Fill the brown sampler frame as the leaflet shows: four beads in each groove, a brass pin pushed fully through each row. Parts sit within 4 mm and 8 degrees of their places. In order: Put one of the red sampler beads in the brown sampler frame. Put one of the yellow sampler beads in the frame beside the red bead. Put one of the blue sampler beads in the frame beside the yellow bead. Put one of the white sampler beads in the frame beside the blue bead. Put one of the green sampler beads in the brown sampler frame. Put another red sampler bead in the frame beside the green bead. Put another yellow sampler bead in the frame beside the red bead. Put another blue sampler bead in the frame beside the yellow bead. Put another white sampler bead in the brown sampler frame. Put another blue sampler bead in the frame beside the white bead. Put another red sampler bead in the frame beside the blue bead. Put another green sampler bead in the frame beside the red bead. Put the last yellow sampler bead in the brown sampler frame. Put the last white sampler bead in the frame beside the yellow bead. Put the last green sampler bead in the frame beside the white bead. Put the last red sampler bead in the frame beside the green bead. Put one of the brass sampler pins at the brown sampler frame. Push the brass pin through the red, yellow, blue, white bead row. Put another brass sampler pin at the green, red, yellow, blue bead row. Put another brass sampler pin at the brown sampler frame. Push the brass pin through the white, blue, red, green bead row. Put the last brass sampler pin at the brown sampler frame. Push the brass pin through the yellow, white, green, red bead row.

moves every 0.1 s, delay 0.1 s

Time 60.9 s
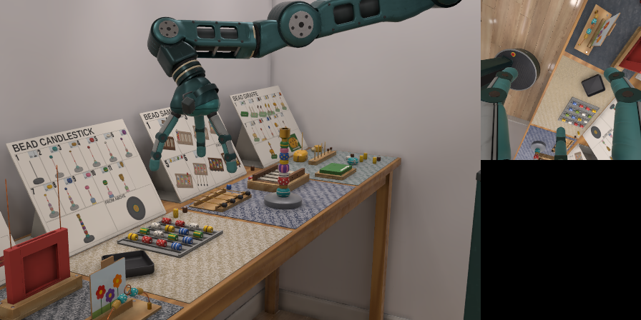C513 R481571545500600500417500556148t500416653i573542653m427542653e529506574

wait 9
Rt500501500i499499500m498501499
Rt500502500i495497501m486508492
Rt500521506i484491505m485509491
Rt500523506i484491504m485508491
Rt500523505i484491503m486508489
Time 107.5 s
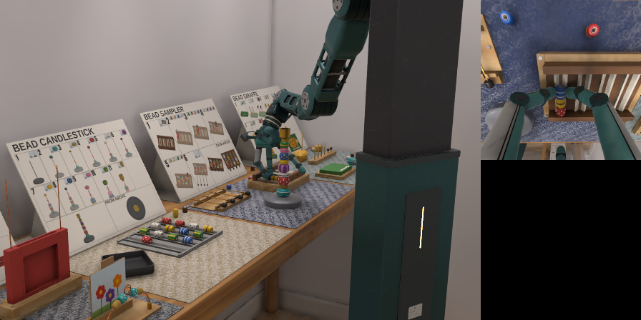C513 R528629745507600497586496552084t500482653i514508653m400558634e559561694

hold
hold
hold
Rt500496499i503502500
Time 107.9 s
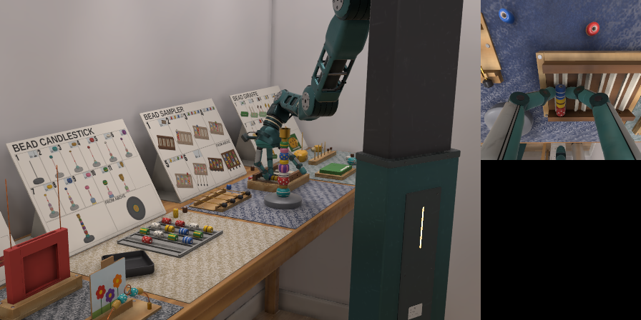C513 R528629745507600497586496552084t500482653i515508653m400558634e559561694

hold
hold
Rt500495500i503502500
Rt500497501i503502500
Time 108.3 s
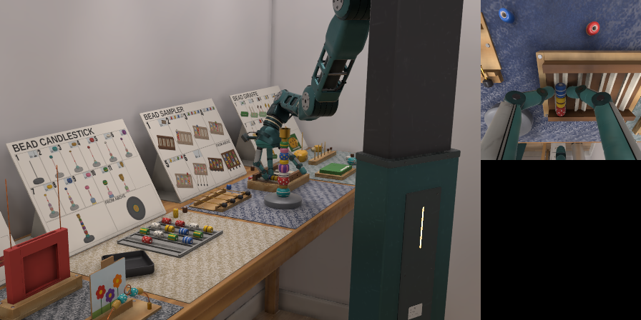C513 R528629745507600497586496552088t500478652i517510653m400558634e559561694

Rt500499501
hold
Rt500501500
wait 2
R500489500i500500499
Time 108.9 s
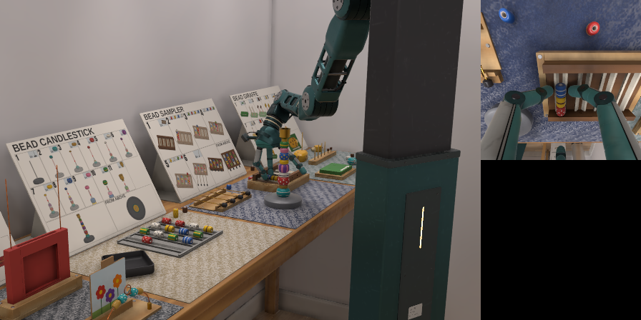C513 R528629745507600497586496552091t500476653i520512653m400558634e559561694

R498479499
R486479492
R471484484
R461489479
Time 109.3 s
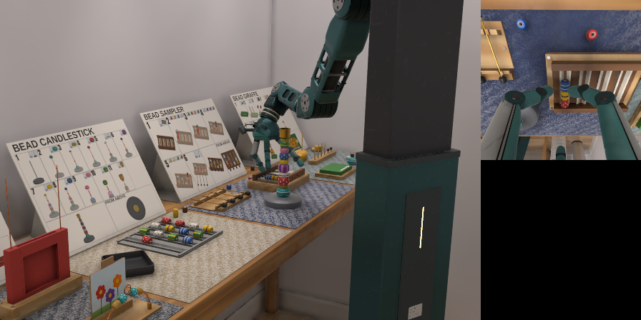C513 R524622743507600497586496552091t500476653i520511652m400558634e559562692

R455493476
R455495473
R458495470
R463495465
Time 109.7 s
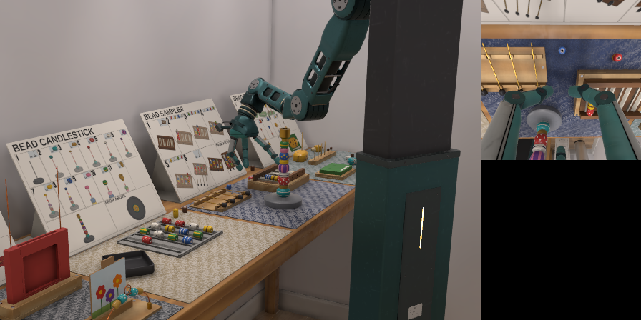C513 R505618732507600497586495552091t500476653i520511652m400558634e551563687

R466496461
R470497458
R474497456
R476498454500500501500
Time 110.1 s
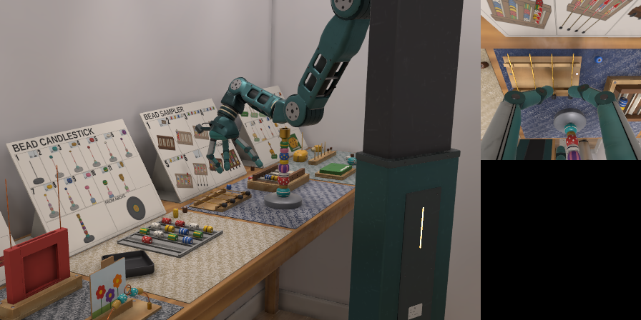C513 R491617715507600497586495552091t500476653i520511652m400558634e546566679

R478499452
R480500451
R481500451
R482500452
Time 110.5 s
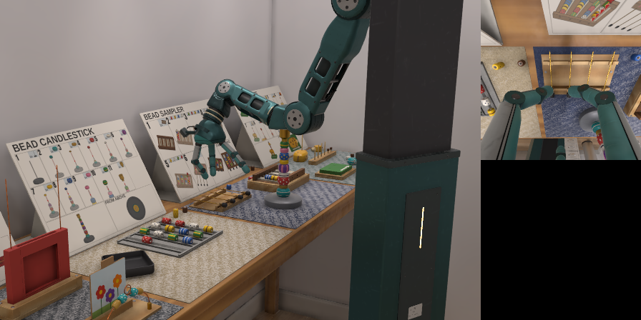C513 R480616691507600497586496552091t500476653i520511652m400558634e545570666

R482500451
R482501451
R483502451
R483503451
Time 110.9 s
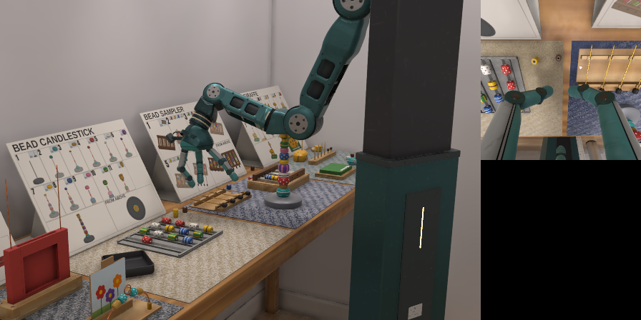C513 R473617673507600497586495552091t500476653i520511652m400558634e545571660

R482503451
R482504452
R482506452
R482507452
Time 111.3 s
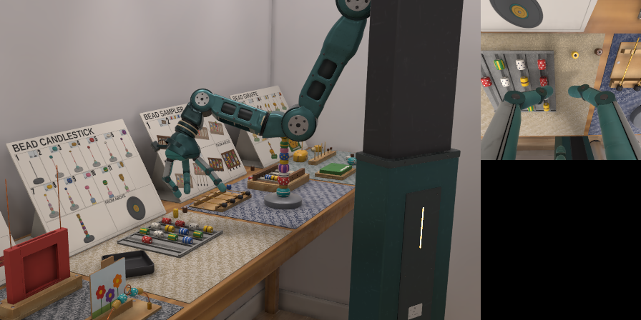C513 R466618651507600497586495552091t500476653i520511652m400558634e541570653

R482509451
R482510452
R483511454
R487514464
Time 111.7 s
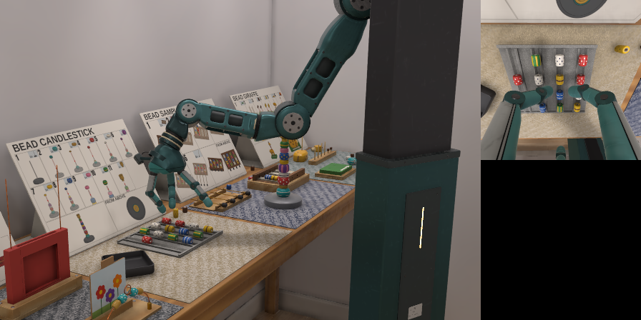C513 R457623631507600497586495552091t500476653i520511652m400558634e535567645

R492517476
R496515489
R499509497
R500504501
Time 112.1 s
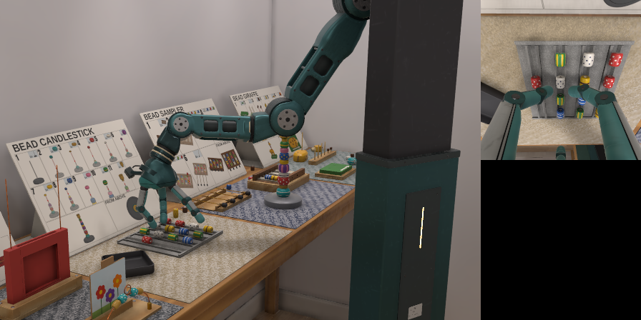C513 R454629621507600497586495551091t500476653i520511652m400558634e530565641

hold
R500500500
hold
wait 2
R501506500
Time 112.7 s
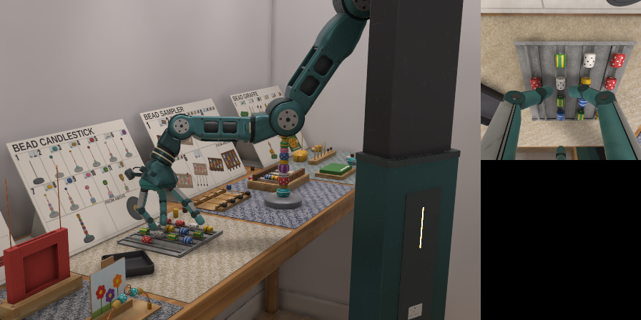C513 R454630621507600497586496551091t500476653i520511652m400558634e530565641

R501511500
R500512499
R500510499499499501500
R500508500
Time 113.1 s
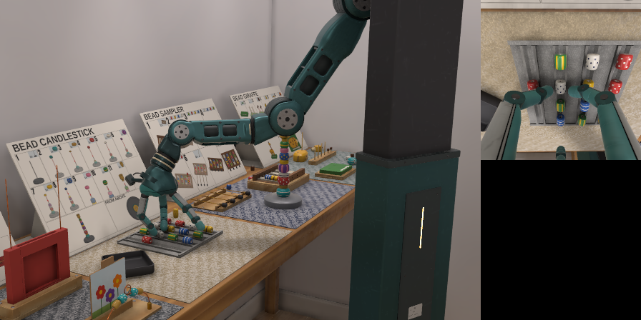C513 R454634621507600497586496552091t500476653i520511652m400558634e530564641

R500506501
hold
hold
hold
Rt500506500i497498501
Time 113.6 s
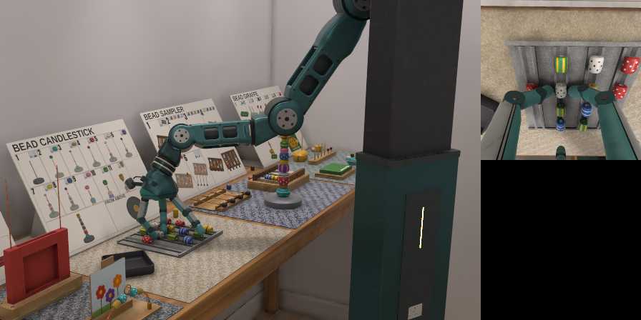C513 R454636621506600496585497552091t500476653i520511652m400558634e530564641

hold
hold
Ri496498500
Ri496498499
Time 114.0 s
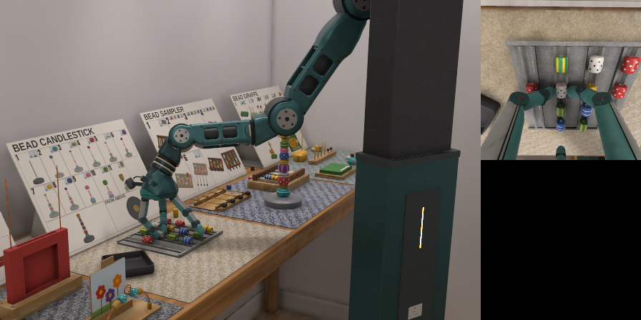C513 R454636621506600496585497552086t500482653i517510653m400558634e530564641

Ri495497499
Rt500501499i494497498
Ri494497498
Rt500503498i493496497
